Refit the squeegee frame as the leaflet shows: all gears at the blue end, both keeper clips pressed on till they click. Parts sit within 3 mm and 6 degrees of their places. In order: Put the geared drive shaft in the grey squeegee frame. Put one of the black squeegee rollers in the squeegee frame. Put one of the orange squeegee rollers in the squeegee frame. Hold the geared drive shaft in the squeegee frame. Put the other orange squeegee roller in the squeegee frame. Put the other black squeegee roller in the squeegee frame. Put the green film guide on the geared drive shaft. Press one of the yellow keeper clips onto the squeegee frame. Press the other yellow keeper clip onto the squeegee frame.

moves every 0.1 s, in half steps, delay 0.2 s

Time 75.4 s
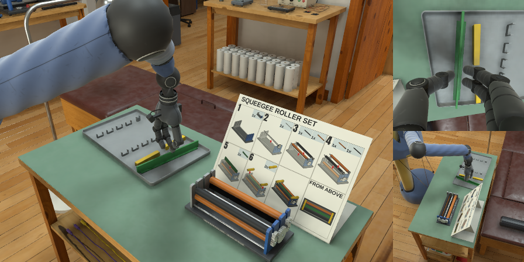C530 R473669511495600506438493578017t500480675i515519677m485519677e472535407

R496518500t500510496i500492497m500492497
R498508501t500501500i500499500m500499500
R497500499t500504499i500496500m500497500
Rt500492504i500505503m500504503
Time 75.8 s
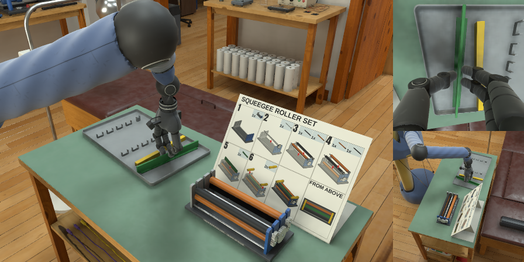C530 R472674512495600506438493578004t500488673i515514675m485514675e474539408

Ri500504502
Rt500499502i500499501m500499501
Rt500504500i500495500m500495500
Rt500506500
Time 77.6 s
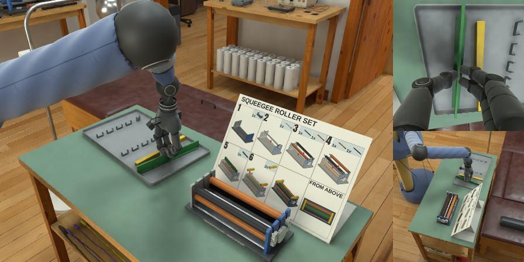C530 R472674512495600506438493578000t500488676i515511678m485511678e474539408

R499412460500510500500e467450450
R501422445500516500500
R503436433498524501500
R503450424498530501500
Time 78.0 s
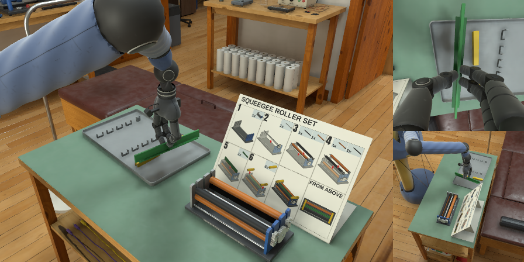C530 R472658507496600506441492580000t500488676i515511678m485511678e468529400

R503462415498534501500
R503470406498536501500e454474418
R504478401500536500500e448474419
R503486399500536500500
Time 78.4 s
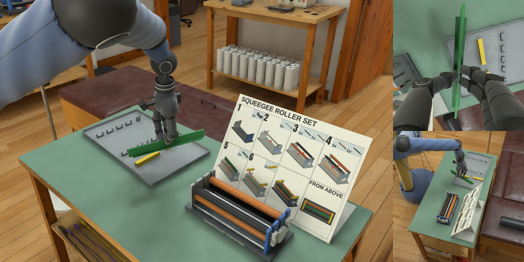C530 R473647491497600507459492591000t500488676i515511678m485511678e459522383

R503492399498536501500
R506494400498536501500
R509496401498536501500
R511494401498536501500
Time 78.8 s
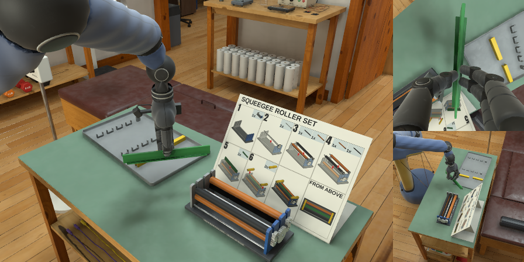C530 R475645470499600508485492599000t500488676i515511678m485511678e447517364

R517494403497536499500
R524494404497538499500
R536494409500538500500
R551494417500536500500
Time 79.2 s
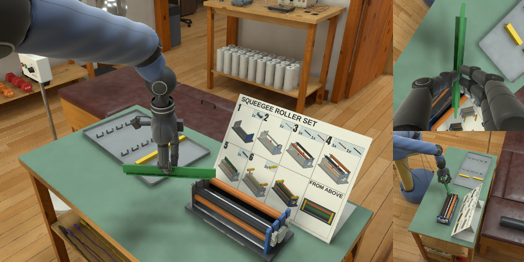C530 R478644448501600508512492599000t500488676i515511678m485511678e435515349

R568494435497536499500
R582494462497536499500
R592496490497536499500
R596496511497536499500
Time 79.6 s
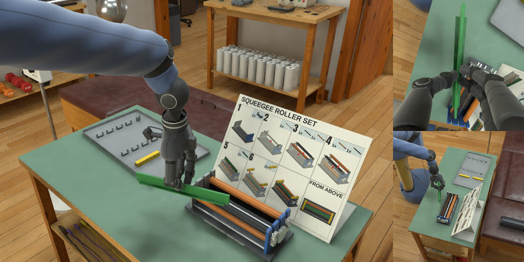C530 R487644432502600508536492593000t500488676i515511678m485511678e427515340

R598496523499532498500
R598500527499524498500
R584506526499514498500
R561512522
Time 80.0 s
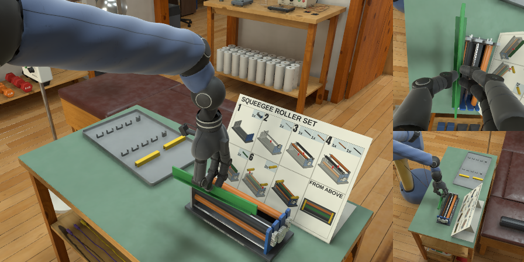C530 R510643430504600506561493579000t500488676i515511678m485511678e437518347

R539514514500502496500
R520512508
R505510504
R501504502
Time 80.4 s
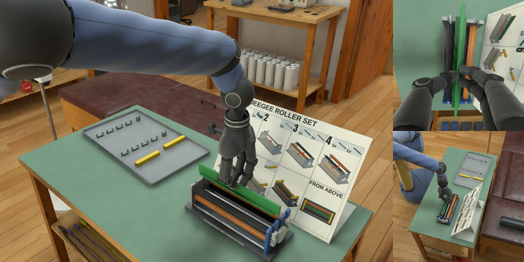C530 R525646434504600505567493574000t500488676i515511678m485511678e446522355

R498500501
R498500501
hold
hold
